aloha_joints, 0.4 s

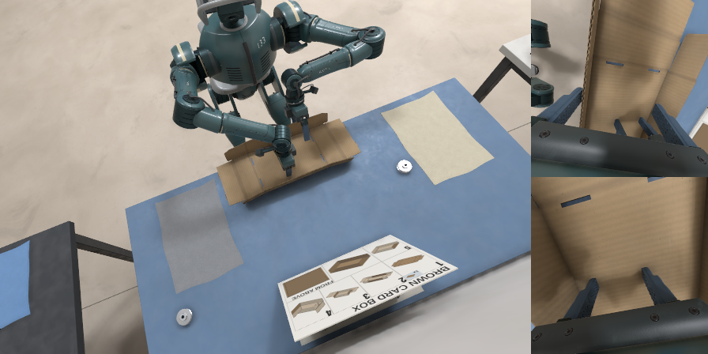R joints 111 9 -124 87 -65 63 158, 472 -25 795, 0 0 -100, -100 5 0, 69. L joints 99 35 -94 129 75 -87 2, 389 85 861, 37 -2 -93, 93 -4 37, 110. Torso joints 255. Base. Camera 945 -194 1776, -43 7 -90, 40 91 -11
[1.725, 0.607, -1.633, 2.246, 1.312, -1.517, 0.037, 1.00, 1.941, 0.166, -2.168, 1.520, -1.129, 1.094, 2.752, 0.63, 0.255, 0.000, 0.000, 0.000]

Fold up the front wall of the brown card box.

[1.705, 0.594, -1.640, 2.135, 1.289, -1.484, -0.052, 1.00, 1.923, 0.158, -2.186, 1.524, -1.152, 1.064, 2.763, 0.63, 0.254, 0.000, 0.000, 0.000]
